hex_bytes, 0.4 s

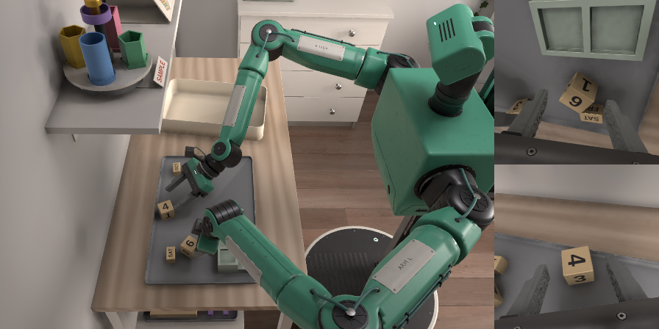R -183 987 744, -74 58 -34, -42 0 91, 66. L -89 976 592, -30 92 27, -20 21 -96, 66. Base. Camera 1060, 3 75 67, 100 -4 0

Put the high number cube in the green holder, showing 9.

80080080080080080067478D81484079A6F3B65674800800800
